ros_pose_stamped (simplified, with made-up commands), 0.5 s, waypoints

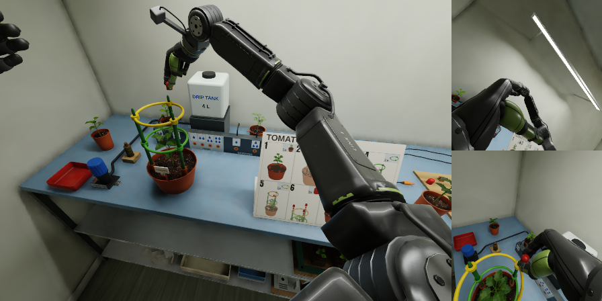R 693 -178 1211, 11 40 -91, 99 -7 9, 15, tips 14 32 125, 18 63 127, 3 61 127, -10 40 66, -22 39 60. L 401 75 1380, -33 -94 7, -90 29 -34, 96, tips 15 12 123, 21 -106 124, 4 -106 125, -13 -107 122, -28 -104 102. Base. Head -30 40. Camera 99 -43 1422, 66 -38 -64, -50 -87 0
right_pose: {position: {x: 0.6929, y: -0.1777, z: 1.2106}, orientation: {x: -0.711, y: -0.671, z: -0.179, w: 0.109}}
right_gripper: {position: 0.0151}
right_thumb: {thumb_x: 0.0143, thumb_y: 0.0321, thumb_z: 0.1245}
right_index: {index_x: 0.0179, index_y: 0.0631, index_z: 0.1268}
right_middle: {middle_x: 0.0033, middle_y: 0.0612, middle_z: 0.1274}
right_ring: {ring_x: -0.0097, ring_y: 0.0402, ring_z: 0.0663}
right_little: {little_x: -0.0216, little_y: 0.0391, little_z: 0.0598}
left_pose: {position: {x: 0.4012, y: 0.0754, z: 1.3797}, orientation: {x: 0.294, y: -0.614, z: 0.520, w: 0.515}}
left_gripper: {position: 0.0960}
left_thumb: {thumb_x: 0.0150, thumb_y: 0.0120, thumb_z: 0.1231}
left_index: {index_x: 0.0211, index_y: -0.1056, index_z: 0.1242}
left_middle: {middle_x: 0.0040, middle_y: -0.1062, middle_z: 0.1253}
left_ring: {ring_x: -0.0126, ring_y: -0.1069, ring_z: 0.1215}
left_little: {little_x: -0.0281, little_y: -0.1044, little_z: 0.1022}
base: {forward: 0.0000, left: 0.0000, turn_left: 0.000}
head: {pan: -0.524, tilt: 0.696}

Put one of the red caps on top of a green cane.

right_pose: {position: {x: 0.7000, y: -0.1658, z: 1.2070}, orientation: {x: -0.692, y: -0.690, z: -0.180, w: 0.114}}
right_gripper: {position: 0.0001}
right_thumb: {thumb_x: 0.0141, thumb_y: 0.0341, thumb_z: 0.1245}
right_index: {index_x: 0.0186, index_y: 0.0624, index_z: 0.1263}
right_middle: {middle_x: 0.0036, middle_y: 0.0607, middle_z: 0.1264}
right_ring: {ring_x: -0.0098, ring_y: 0.0402, ring_z: 0.0667}
right_little: {little_x: -0.0214, little_y: 0.0391, little_z: 0.0594}
left_pose: {position: {x: 0.4006, y: 0.0747, z: 1.3799}, orientation: {x: 0.294, y: -0.615, z: 0.520, w: 0.515}}
base: {forward: 0.0003, left: 0.0005, turn_left: 0.000}
